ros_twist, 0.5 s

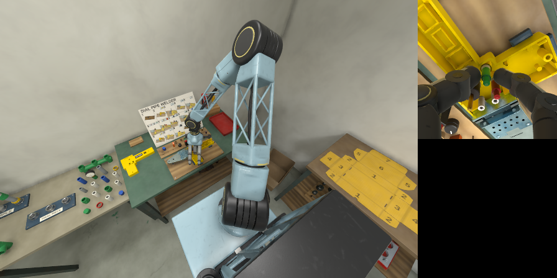R 553 -56 48, -2 2 -100, -83 55 3, 15, tips 0 -20 176, 30 115 164, 0 18 178, -30 118 163. Base. Camera 6 164 875, 55 -32 -77, -51 -86 0

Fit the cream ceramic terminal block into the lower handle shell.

twist: {linear: {x: 0.003, y: -0.003, z: 0.084}, angular: {x: 0.00, y: 0.00, z: -0.05}}
gripper: {position: 0.016}
thumb: {thumb_x: 0.000, thumb_y: -0.003, thumb_z: 0.000}
index: {index_x: 0.000, index_y: 0.011, index_z: -0.008}
middle: {middle_x: 0.000, middle_y: 0.000, middle_z: 0.000}
ring: {ring_x: 0.000, ring_y: 0.006, ring_z: -0.004}
cmd_vel: {linear: {x: 0.000, y: 0.000}, angular: {z: 0.000}}
